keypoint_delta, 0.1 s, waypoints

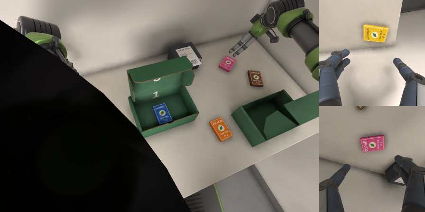R 389 511 593, -24 96 17, -60 -1 -80, 102, tips 0 -60 145, 12 59 147, -12 59 147. L -349 505 398, -6 94 34, -99 -1 -16, 101, tips 0 60 145, 12 -59 146, -12 -59 146. Base. Camera 636, 6 88 47, 100 -6 0

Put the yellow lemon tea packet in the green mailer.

R495496495506499503498501497t500500500i500500500m500500500 L494500495500502499509498501t500501500i500500500m500500500 B501499499
